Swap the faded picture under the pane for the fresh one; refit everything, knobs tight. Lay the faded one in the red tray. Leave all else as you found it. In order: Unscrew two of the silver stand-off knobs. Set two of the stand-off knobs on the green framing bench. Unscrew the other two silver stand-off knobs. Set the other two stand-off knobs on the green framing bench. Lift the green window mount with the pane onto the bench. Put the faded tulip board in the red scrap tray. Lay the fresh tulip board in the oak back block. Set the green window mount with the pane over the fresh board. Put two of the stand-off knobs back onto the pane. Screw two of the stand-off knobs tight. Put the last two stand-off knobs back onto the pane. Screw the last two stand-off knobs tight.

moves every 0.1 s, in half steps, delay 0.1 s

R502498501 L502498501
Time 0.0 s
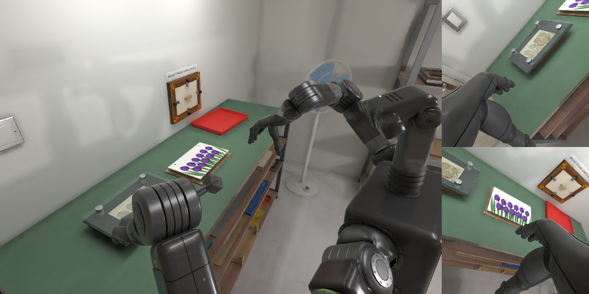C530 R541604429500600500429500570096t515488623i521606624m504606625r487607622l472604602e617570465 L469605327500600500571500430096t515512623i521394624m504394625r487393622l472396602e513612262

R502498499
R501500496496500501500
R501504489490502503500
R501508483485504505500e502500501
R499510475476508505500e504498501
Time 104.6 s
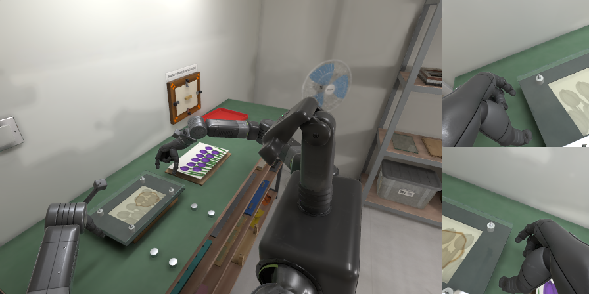C530 R447644450483593467412500547046t515505624i515588625m506544574r490540566l478539560e554613474 L407644373517593533589500454046t515495625i515412626m506456574r490460566l479461560e448610271

R497542490 L506540506
R496538488500498500500 L507536510
R494526485 L509526513502500499500
R494514485 L510514515
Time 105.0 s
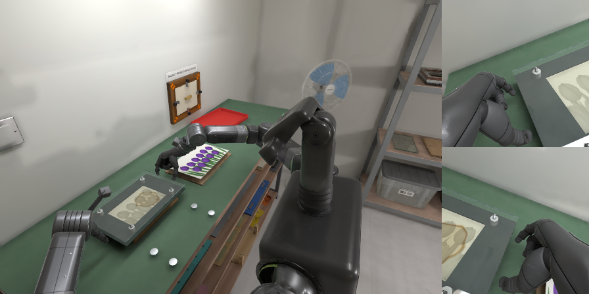C530 R447652449483593467411500546046t515505624i515588625m506544574r490540566l478539560e553616473 L408651375517593533589500454046t515495625i515412626m506456574r490460566l479461560e448612272

R494504485 L509504513
R496498488 L507498510
R498496492 L506496506
hold
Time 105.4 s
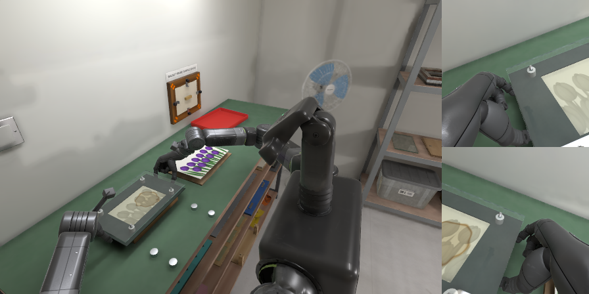C530 R445654446483593467411500546046t514505624i514588625m506544574r490540566l478539560e552617473 L409654377517593533589500454046t514495624i515412626m506456574r490460566l479461560e447614274

R499496494t502500500 L505496504
hold
Rt503500500 L504496503500500500500t503500500i501499500
Ri502500500
Rt504500501 Lt504500500
R502494495 L504494503
R501488493t505501501 L504488503t505500500
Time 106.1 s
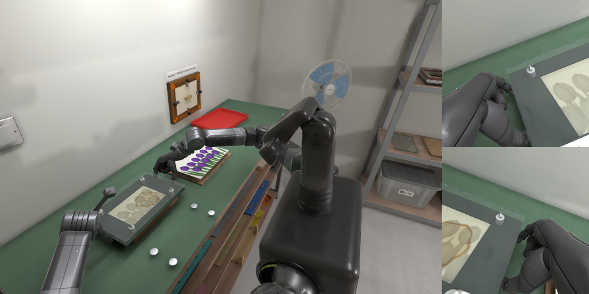C530 R445654446483593467411500546046t513505624i514588625m506544574r490540566l478539560e551617473 L409654377517593533589500454046t513495624i514412625m506456574r490460566l479461560e447614274

R499478494i502501500 L504478503
R499468494 L505468504i502500500
R501462493t505500500 L506462503t506500500
R501462493i502500501 L506462503
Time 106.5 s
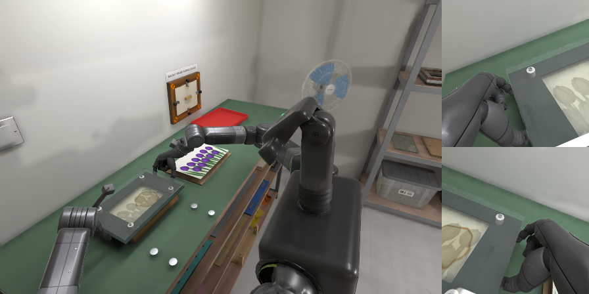C530 R445650446483593467411500546046t514506625i515589625m506544574r490540566l478539560e551616473 L409650377517593533589500454046t513495624i515412625m506456574r490460566l479461560e447613274

R501462493t506500500e495480498 L506462503
R499460494 L505462504t506500500
R499464494t503499500i501498500m500500499 L505464504
R501472493t501499500i500498500r500500499l500500499 L505472504t507500501
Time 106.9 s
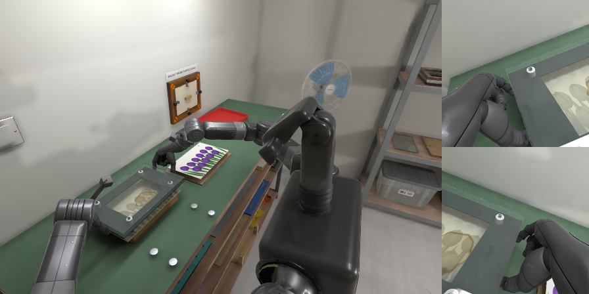C530 R445644446483593467411500546046t514506625i515589626m506544574r490540566l478539560e551613472 L409644377517593533589500454046t514495624i515412625m506456574r490460566l479461560e447610274

R501480493 L506480503
Rm500500499
Lt506499500
hold
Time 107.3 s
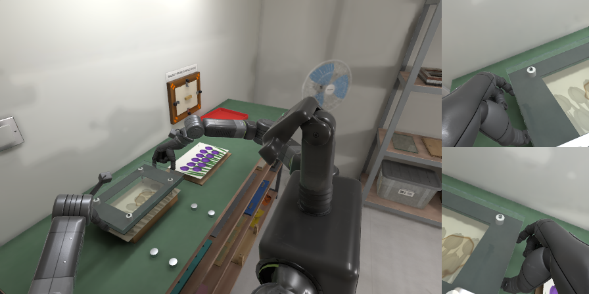C530 R445641447483593467411501546046t512505624i514588625m506544573r490540565l478539559e551611472 L409641377517593533589500454046t515495624i515412625m506456574r490460566l479461560e447609275

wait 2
R509494488 L512494498
R522492481 L525492491
R541492471 L543492483t505499500e509490475
R557492462 L561492474
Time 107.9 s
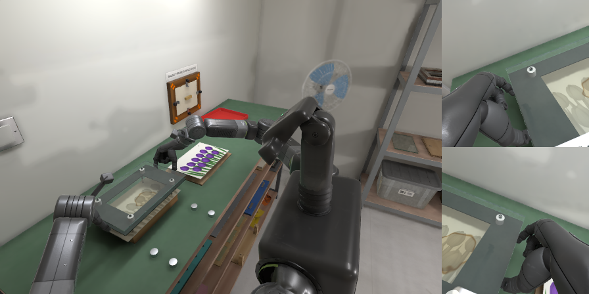C530 R448641445483593467411501546046t512505624i514588625m506544573r490540565l478539559e552611473 L412641376517593533589500454046t515495624i515412625m506456574r490460566l479461560e447609273

R569494456 L573494467t504499500
R576496452498500501500 L580496464
R579496453 L582496463502502499500i500499500
R581496452500500500500 L584498462t504499500
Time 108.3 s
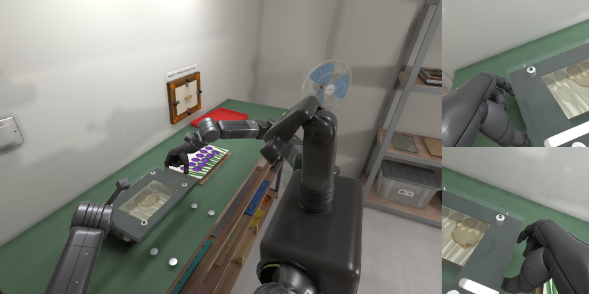C530 R459641439483593467412500547046t512505624i514588625m506544573r490540565l478539559e561611475 L423641370517593533589500454046t514494624i515412625m506456574r490460566l479461560e451608265

R580496450e550492509 L583498460
R580498450 L581498461e523494458
R579502453 L579502462
R576510455 L577510465499502498500i501501501
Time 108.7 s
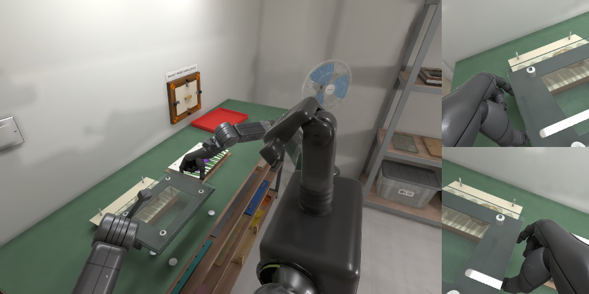C530 R477641429482593468412500547046t512505624i514588625m506544573r490540565l478539559e571611477 L440641361517593534589501454045t513494624i515411625m506456574r490460566l479461560e455608255

R567526460499500498500 L570526469
R558544464 L560544472t505500500
R544556472 L546556480t505500501
R530560479 L532560487t504499501i501498500
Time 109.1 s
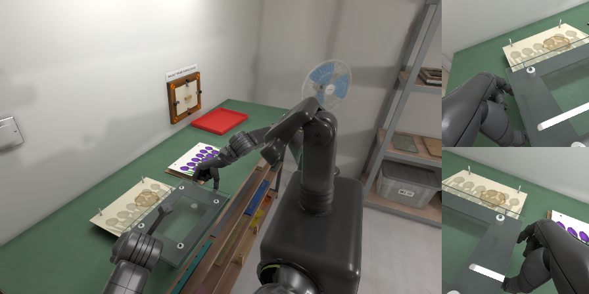C530 R489647423483593468412500548046t512505624i513588625m506544573r490540565l478539559e579612477 L452648354518593533588500453046t513494624i515412626m506456574r490460566l479461560e460610248

R516552487 L520552494t502498501m500500499l500500499
R509540491 L511542499r500500499
R503526494 L507526501m500500498
R502520495 L505518502t503500500i501500500
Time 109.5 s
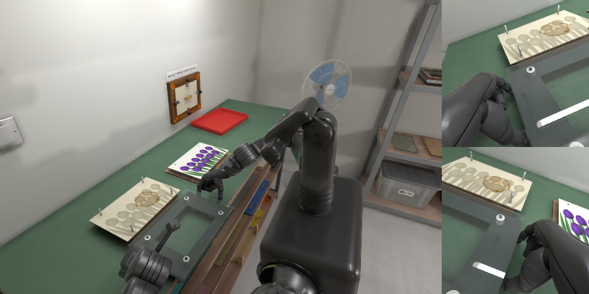C530 R492657421483593467412500548046t512505624i513588625m506544573r490540565l478539559e582616477 L455657353518593533588500453045t512493625i514410626m506456573r490460565l479461559e462614246

R502512495 L505512502
R502506495 L504506503
L504502503
R500498496
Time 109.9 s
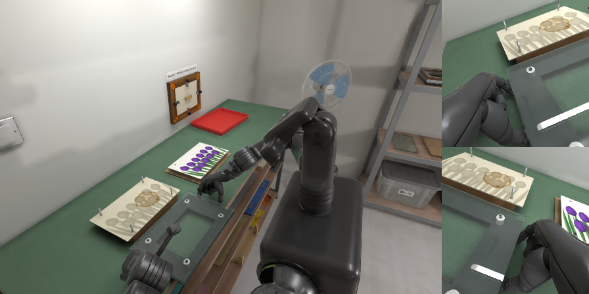C530 R492660421483593467412501548046t512505624i513588625m506544573r490540565l478539559e583618477 L455660353518593533588500453045t512493624i514410626m506456572r490460565l479461559e462615246

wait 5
R501498497t503502500i502498500r500500499 L503498501t503498500i501502500
R502498499t503504500i502496500m500500499l501500499 L501498497t503496500i501504500r500500499l500500499
R505498504t503502500i502499500 L499498494t503499500i501502500
R506496508t502496500i501505500m500500501r500500501l500500501 L497498490t503505500i501497500m500500501r500500501l500500501
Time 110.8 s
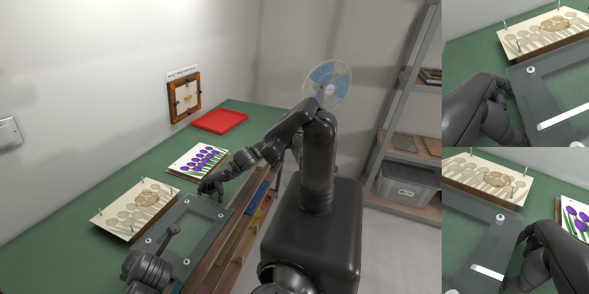C530 R492660421483593467412501548044t513506624i514587625m506544572r490540565l479539558e583618477 L455660353518593533588500453043t512492624i514411626m506456572r490460564l479461558e462615246

R508490511t501492500i500508500m500500502 L495494487t502509500i500493500m500500502r500500502
R507484512i500507500 L493490488t501509500
R500472516r500500501 L488484491t500505500
R488462520502500499500t500503500i500497500e498478501 L478478498498500501500t500497500i500502500
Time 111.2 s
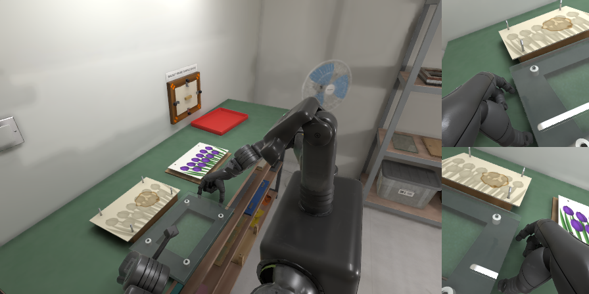C530 R493659423483593467412500547052t515501624i515593625m506544574r490540565l478539559e586617477 L454660351518593533588500453052t515498624i515407626m506456574r490460566l478461559e464615243

R463460529504500498500t500505500i500495500 L456468515496500502500i500504500
R435464535505500497500i500495500 L435462535495500503500t500495500i500504500e465482544
R408474540507498496500t500503500 L417464552493500504500t500497500i500504500e453482564
R393480546509498495500t500508500i500493500m500500498r500500498l501500499 L403468561490498507500t500497500e449482578
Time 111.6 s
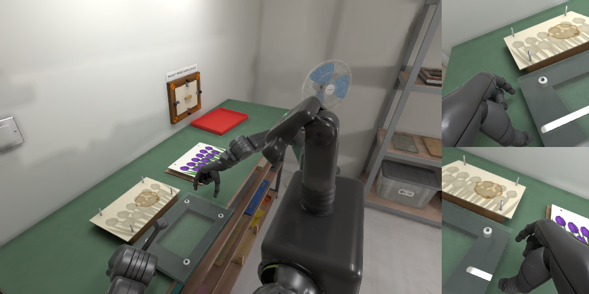C530 R487652428484594469412500547048t515504624i515590625m506544574r490540566l478539559e582614477 L447654353517593531588499453049t515497624i515409626m506456574r490460566l478461559e461613247

R386482550510500497500t500501500i500498500m500500501r499500500l501500500 L399474566490498507500t500492500i500507500m500500498r500500498l501500498e451484586
R386484550512500496500i500501500m500500501 L397478567490498507500t500499500i500501500m500501500r499500500l501500500e455486585
R391484547510500497500r500500501 L402480562491498505500t500502500i500499500m500500501r500500501e462486586
R401486544510500497500i500502500 L410480557491498505500m500500501l500500501
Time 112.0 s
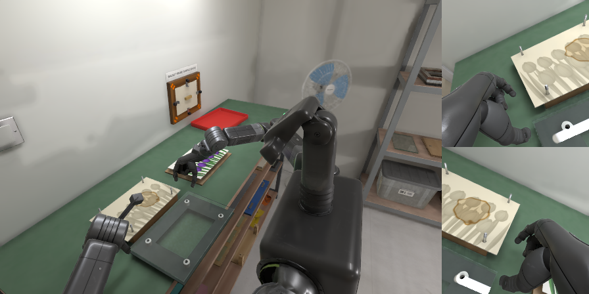C530 R465648438487596475411501546044t515506624i515586626m506544574r490540566l479539559e563612476 L426649365514596525588500453041t515491624i515415626m506456573r490460565l479461558e451609263

R423488535508500498500 L431484544494500506500
R449492523506500499500 L453490530496500505500
R476494511 L479494511
hold
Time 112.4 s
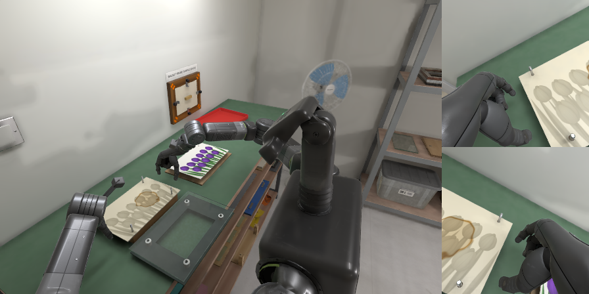C530 R449647445490597479411501546046t515505624i515588626m506544574r490540566l479539559e550611472 L412647374512597521589499453045t515495625i515412626m506456574r490460566l479461559e447607276

L502496499
hold
hold
hold
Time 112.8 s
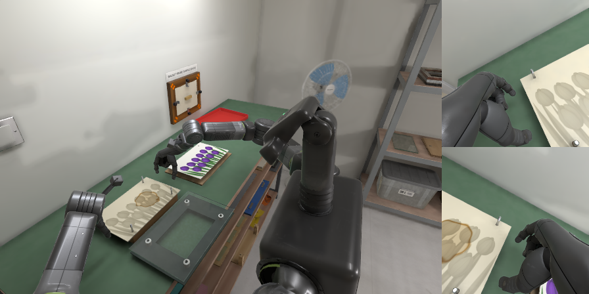C530 R447646446490597480411500546046t515505624i515588626m506544574r490540566l479539559e549611472 L410646375511597520589500454045t515495624i515412626m506456574r490460566l479461559e446607277

hold
hold
R501504497 L503506501
R500514496 L504516503
R498528492 L506530506
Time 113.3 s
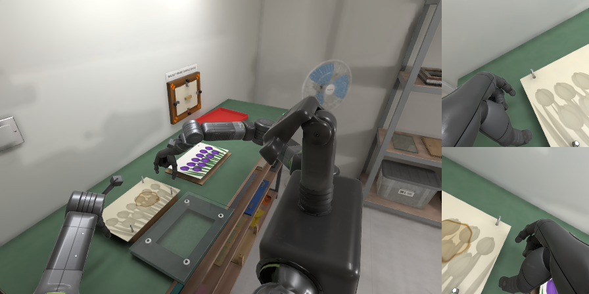C530 R447647446489597480411500546046t515505624i515588626m506544574r490540566l479539559e549611472 L410646375511597520589500454045t515495624i515412626m506456574r490460566l479461559e446608277

R495534491 L507534510499498503500
R493530488 L511530512
R494518485 L510518515
R496508484 L509508513
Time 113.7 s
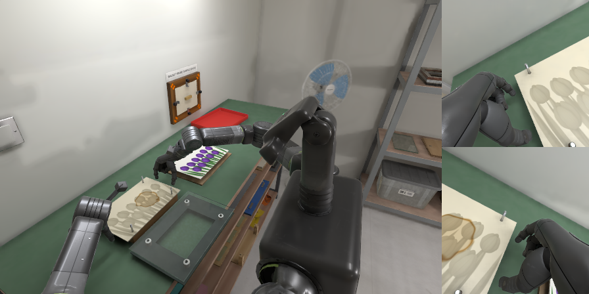C530 R446653445490597480411500546046t515505624i515588626m506544574r490540566l479539559e548614471 L411653377510598520589500455045t515495624i515412626m506456574r490460566l479461559e446610278

R497502486e488494495 L508502511
R497498490 L506498508
R498496492 L506496506
hold
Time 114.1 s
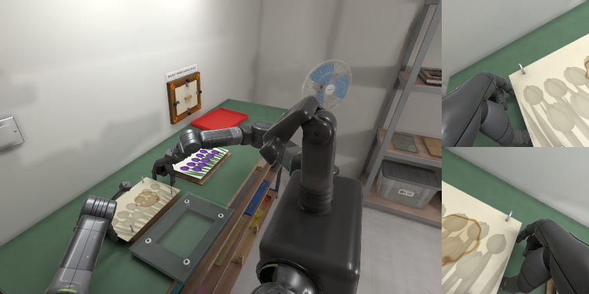C530 R445654442490597480411500546046t514505624i515588625m506544574r490540566l479539559e546613470 L413654380510598520589500455046t514495624i515412626m506456574r490460566l479461559e446611280

Rt502500500 Li501499500
R500496496 Lt503500500
Rt503500500i501500500 Lt504500500
hold
R500492496t504500500 L504492503t504500500
R500486496 L504486503
R500476496 L504476503t505500500
